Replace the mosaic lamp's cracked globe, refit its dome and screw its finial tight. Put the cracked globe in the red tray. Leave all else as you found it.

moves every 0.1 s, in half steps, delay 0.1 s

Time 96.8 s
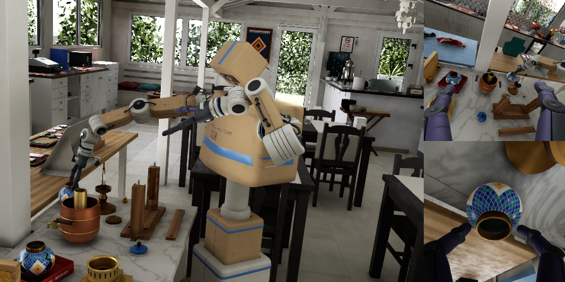C513 R354671713471595486543500410075t500454646i500545646e427583728 L474567595414540531517465592126t500575646i500426647e556565534

hold
hold
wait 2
R507494499
hold
hold
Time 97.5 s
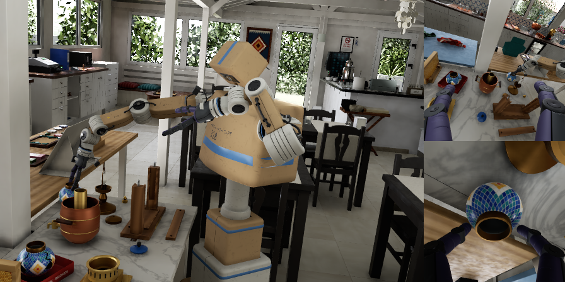C513 R354672713471595486543500410075t500454646i500545646e427583728 L474567594414540531517465592126t500575646i500426647e556565534

hold
Rt500505500i500495500
hold
Rt500505500i500495500
Rt500505500i500495500
Rt500505500i500495500
Rt500505500i500495500
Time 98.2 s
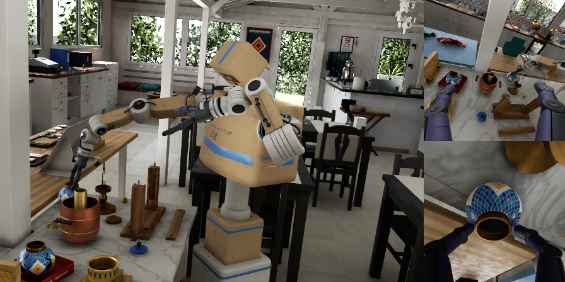C513 R354672713471595486543500410064t500459646i500540646e427583728 L474567594414540531517465592126t500575646i500426647e556565534

Rt500501500i500495500
Rt500499500i500495500
Ri500495500
Ri500495500
Rt500507500i500492499
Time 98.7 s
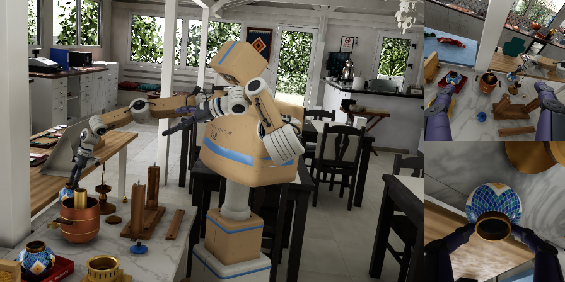C513 R354672712471595486543500410056t500461646i500533647e427583728 L474567594414540531517465592126t500575646i500426647e556565534

Rt500514498i500483496
Rt500519496i500476493
hold
R506488501t500518496i500474492
R506476501
R504458500
R504442500
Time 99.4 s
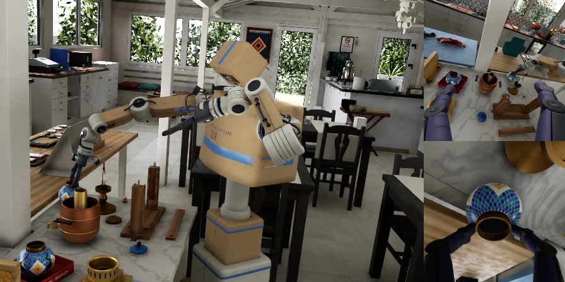C513 R354669713471595486543500410052t500464646i500532646e427581730 L474567595414540531517465592126t500575646i500426647e556565534

R506422501
R507406499
R513394501500504500500
R520394505500506500500
R532396508498508499500
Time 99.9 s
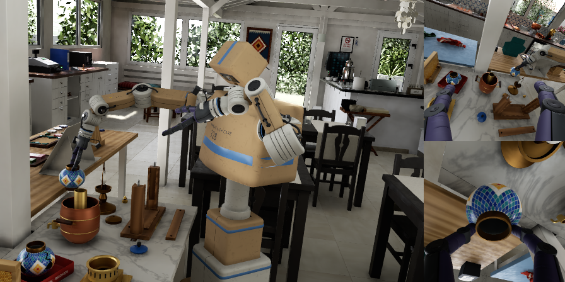C513 R355647713470594487542500409052t500464646i500532646e427566738 L474567595414540531517465592126t500575646i500426647e556565534

R544398509499512497500
R556406513501516498500
R563414516501520498500
R571420518501522498500
R577426518501524498500e530462540
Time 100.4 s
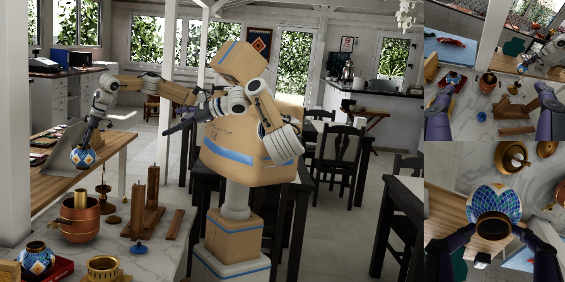C513 R367623717468594491528500404052t500464646i500532646e433553752 L474567595414540531517465592126t500575646i500426647e556565534

R581434520499524497500e534454536
R585440522499526497500e538452533
R578450521501526498500e534460527
R565460517501522498500e526468516
R546474510500514496500e517476506
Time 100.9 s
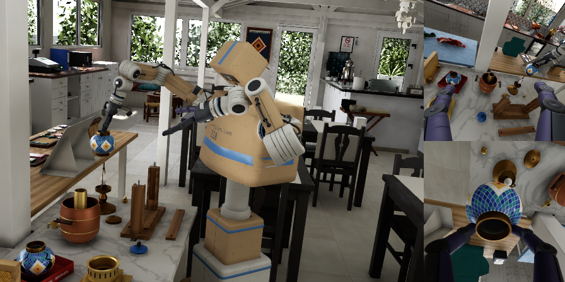C513 R387608722466594498507500400052t500464646i500532646e443543764 L474567595414540531517465592126t500575646i500426647e556565534

Re507484499
R508494502501502498500
hold
hold
R502504477
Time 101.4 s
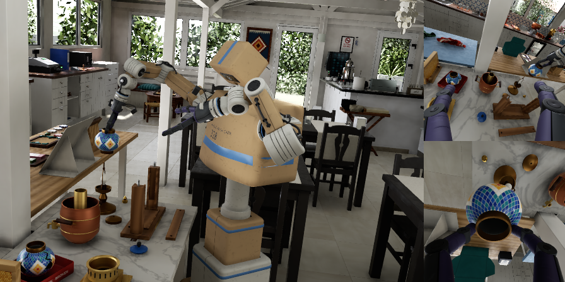C513 R391607723467594499502500400052t500464646i500532646e445540766 L474567595414540531517465592126t500575646i500426647e556565534

R500512453
R497520439502500501500
R497526439
R500550458
R502570486
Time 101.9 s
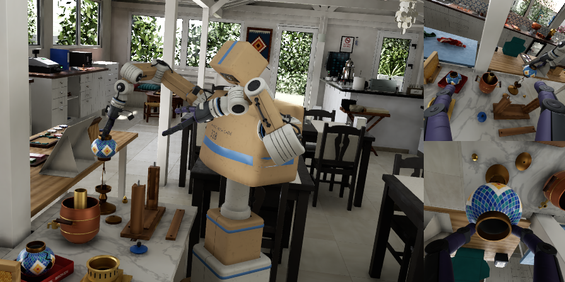C513 R390613711467594500502501400052t500464646i500532646e441538756 L474567594414540531517465592126t500575646i500426647e556565534

R504584500
R504584502
R504580502e481550498
R504574502e483554499
R504554502e487544499
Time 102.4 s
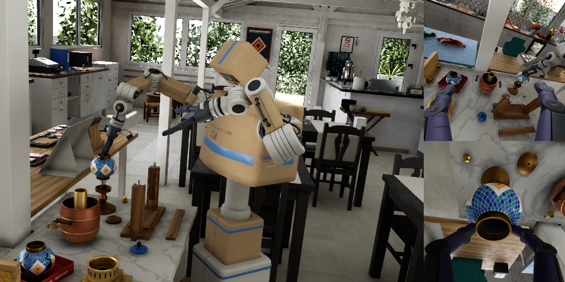C513 R390636710467594500502501400052t500464646i500532646e435549755 L474567595414540531517465592126t500575646i500426647e556565534

R504534502
R502522501
R504520502
R504518500e495522497
R503514499
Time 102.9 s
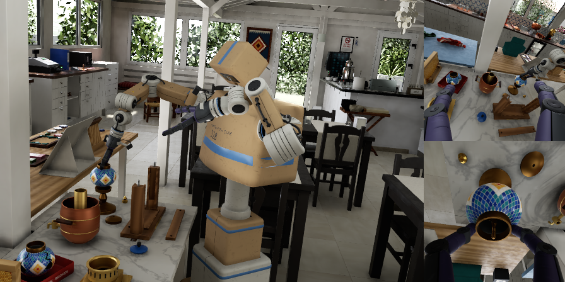C513 R390645710467594500502501400052t500464646i500532646e433556755 L474567595414540531517465592126t500575646i500426647e556565534

R502508501
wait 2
Rt500509499i500487498
Rt500501500i500499500
Rt500498500i500502500
Rt500496500i500504500
Rt500490500i500512500
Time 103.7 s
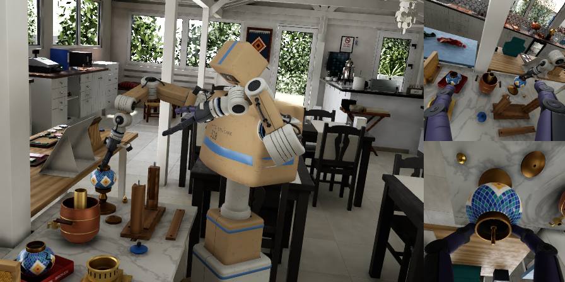C513 R390647710467594500502501400055t500462646i500534646e433559755 L474567594414540531517465592126t500575646i500426647e556565534

Rt500490500i500512500
R503498499t500495500i500509500
Ri500503500
R502490501
R502476501t500501500
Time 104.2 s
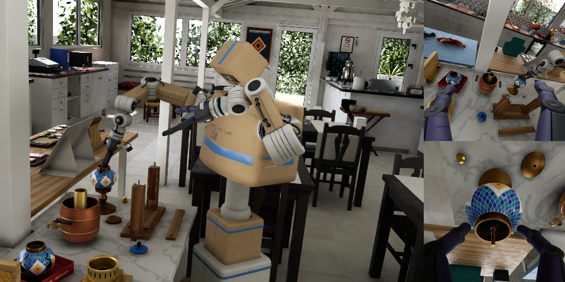C513 R390647710467594500502501400076t500453646i500546647e433559755 L474567595414540531517465592126t500575646i500426647e556565534

R503458499
R503438499
R517440483500504500500
R539460454501508498500
R555490429501512498500e480472429
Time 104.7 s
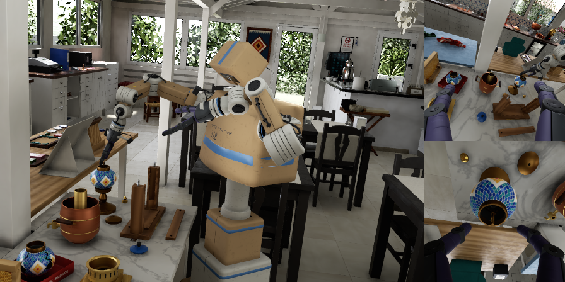C513 R391636709467594500501500400075t500454646i500546647e434554755 L474567595414540531517465592126t500575646i500426647e556565534

R561520420501514498500e477478408
R559548426501514498500e477496408
R552566440499512497500
R546582449499510497500
R535590457498508499500
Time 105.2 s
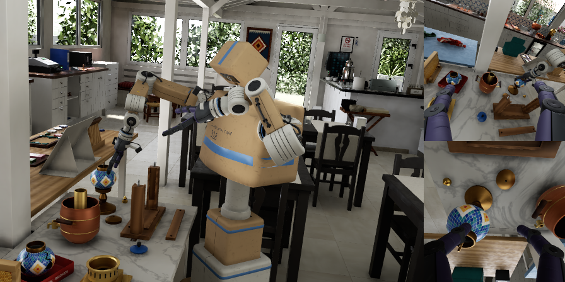C513 R404642692468595504491501400075t500454646i500546647e429552734 L474567594414540531517465592126t500575646i500426647e556565534

R529596467
R522600477498504499500
R515600487
R507600494
R503586499
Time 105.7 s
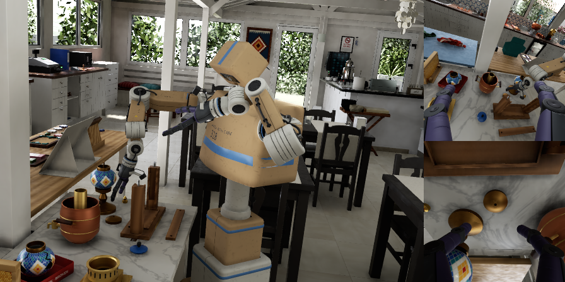C513 R412671682470595506484501401075t500454646i500546647e426570719 L474567594414540531517465592126t500575646i500426647e556565534

R501564503
R501538503
R501516503
hold
hold
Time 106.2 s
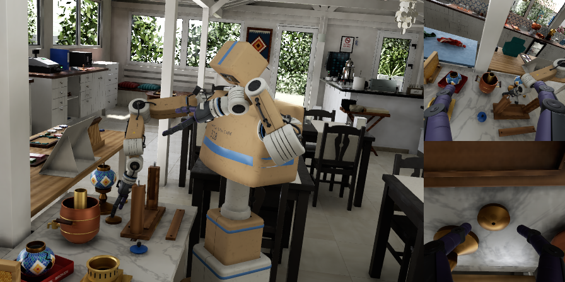C513 R413686681469595505485501401075t500454646i500546647e428581716 L474567594414540531517465592126t500575646i500426647e556565534

hold
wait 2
R499498502
R496498503
hold
R501498503
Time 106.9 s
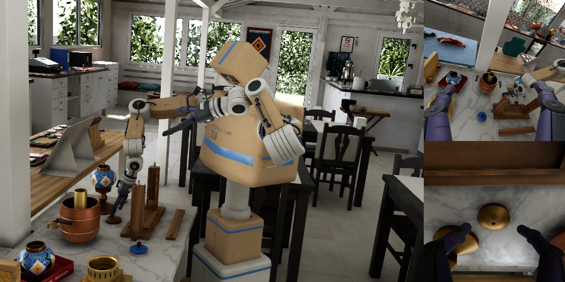C513 R412686681469595505485500401075t500454646i500546647e428581717 L474567594414540531517465592126t500575646i500426647e556565534

hold
R502500501t500497500i500503500
R496514503
R492530503499502502500e506532501
R491532505e507534499
R493526506e506526496
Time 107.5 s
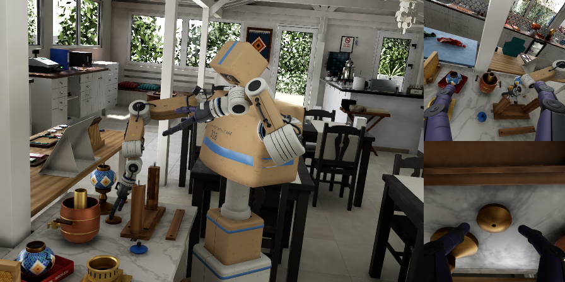C513 R411689682469595505485500401080t500451646i500548647e428584717 L474567594414540531517465592126t500575646i500426647e556565534

R495518502
R497516501
R497508501
hold
hold
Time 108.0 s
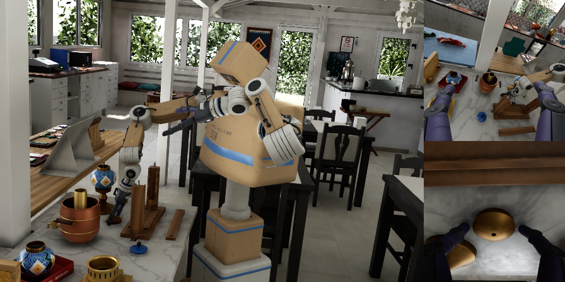C513 R409695682469595505484500401080t500451646i500548646e429589716 L474567594414540531517465592126t500575646i500426647e556565534

R501498503
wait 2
Rt500506500i500495500
hold
Ri500495500
Rt500502500i500495500
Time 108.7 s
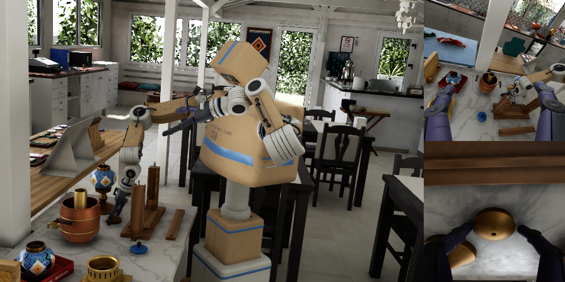C513 R409695682469595505484500401074t500455646i500546646e429589717 L474567594414540531517465592126t500575646i500426647e556565534

Rt500504500i500495500
Rt500504500i500495500
Rt500505500i500495500
Rt500499500i500495500
Rt500503500i500494500
Rt500508499i500487499
Rt500513498i500482498
hold
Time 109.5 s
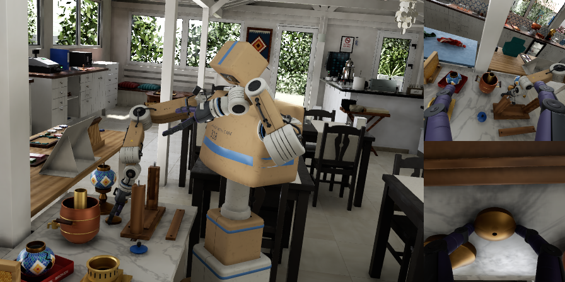C513 R409695682469595505484500401064t500460646i500541646e429589717 L474567594414540531517465592126t500575646i500426647e556565534

R501492503t500513498i500481497
R501480503
R502458501
R502436501
R502416501
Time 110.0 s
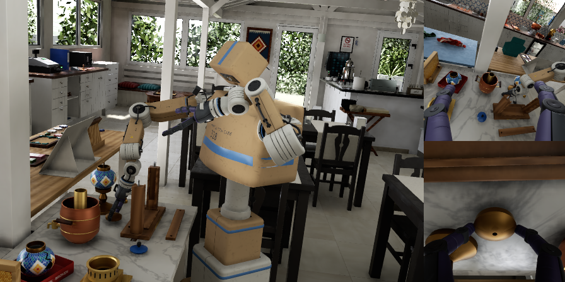C513 R409690682469595505484500401063t500461646i500540646e428586718 L474567594414540531517465592126t500575646i500426647e556565534

R502400501
R498388504e493430515
R497386507502498501500e495422515
R494388513503496499500e501426522
R488388521501494498500e506420529
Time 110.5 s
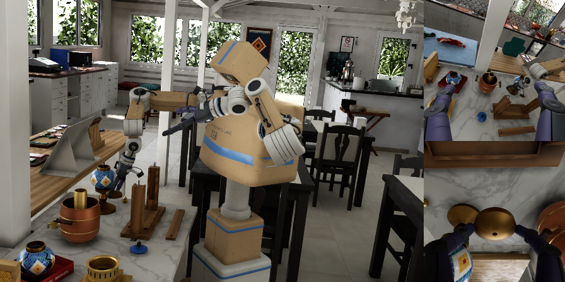C513 R409666683468595504485499401063t500461646i500540646e426570723 L474567594414540531517465592126t500575646i500426647e556565534

R479396535501492498500e512422545
R471404548503488499500e516436565
R463414560502482501500e521456578
R457422568500480500500
R455434572501480498500
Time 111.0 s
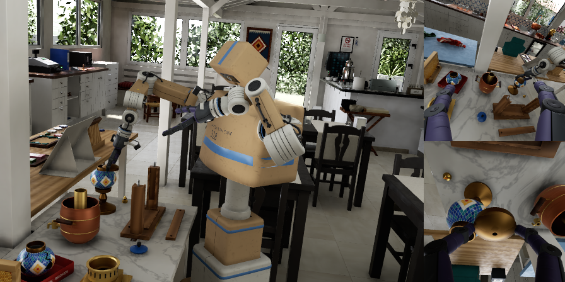C513 R401637694468595501498500400063t500461646i500540646e430552740 L474567594414540531517465592126t500575646i500426647e556565534

R453438573500478500500
R459446565502480501500
R471458548502486501500
R482472529502492501500
hold
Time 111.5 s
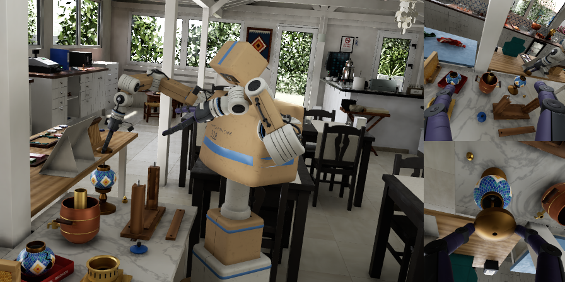C513 R390624710469595495514500401063t500461646i500540646e437550758 L474567595414540531517465592126t500575646i500426647e556565534

R501494503
hold
hold
hold
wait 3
R505518498
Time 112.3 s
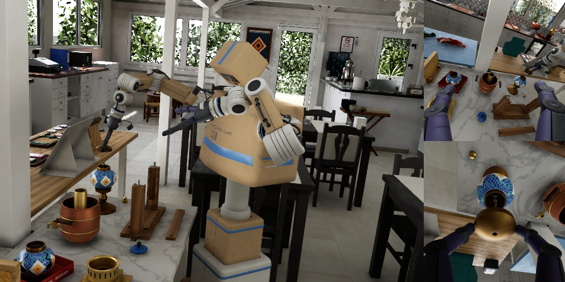C513 R390624711469595496514500401063t500461646i500540646e437550759 L474567595414540531517465592126t500575646i500426647e556565534

R505540498
R503554499498500499500
R502552501e493520497
R504542502498500499500e495510496
R504530502e495510496
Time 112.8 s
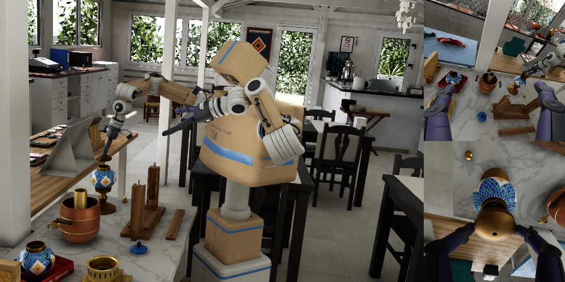C513 R390634710469595495514500401063t500461646i500540646e436554759 L474567595414540531517465592126t500575646i500426647e556565534

R503520499
R503516499
R503516499
R502516501
R502516501
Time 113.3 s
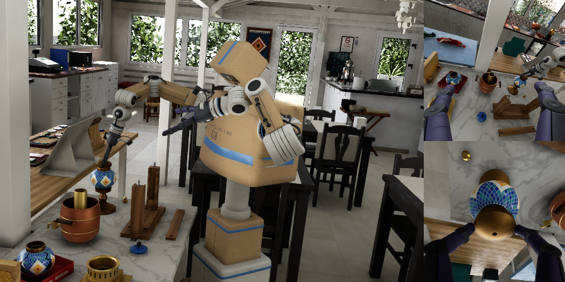C513 R390642710470595495514499401063t500461646i500540646e435556758 L474567595414540531517465592126t500575646i500426647e556565534

R503514499
R503508499
hold
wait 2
Rt500506499i500491499
Rt500501500i500500501
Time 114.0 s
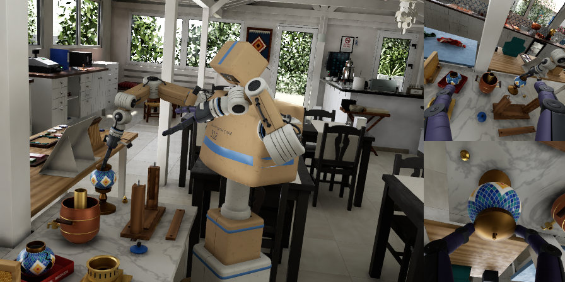C513 R390645710469595495514499401065t500459646i500541647e435558758 L474567594414540531517465592126t500575646i500426647e556565534

Rt500498500i500502500
Rt500496500i500504500
Rt500491500i500508500
Rt500491500i500508500
R504496502t500495500i500504500
Rt500499500
R502490501
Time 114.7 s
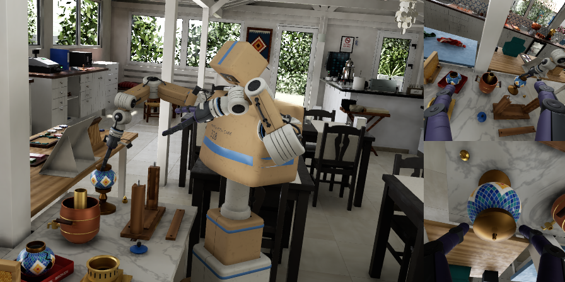C513 R390645710470595495514499401082t500450646i500549647e435558758 L474567595414540531517465592126t500575646i500426647e556565534

R503476499
R504456502501498498500
R508438506
R523446526503496493500
R545474556507488481500
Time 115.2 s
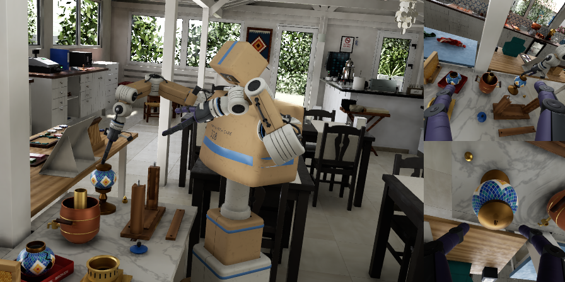C513 R391635711470595495515499401081t500451646i500549647e436555760 L474567594414540531517465592126t500575646i500426647e556565534

R557510577507484475500
R558542575506486474500
R551566566506488477500e514524526
R543584555507488481500
R535594543505490485500
